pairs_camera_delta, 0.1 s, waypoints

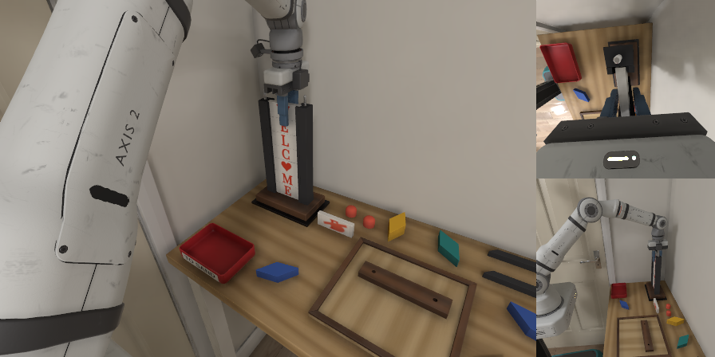R 48 -144 711, 6 83 55, 62 -47 63, 26. Base. Camera 526, -8 -84 -54

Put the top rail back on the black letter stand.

position x=-4 y=-42 z=-27 rotation rx=-0.2 ry=+0.0 rz=+0.0 | base forward=+0 left=+0 turn_left=+0.0
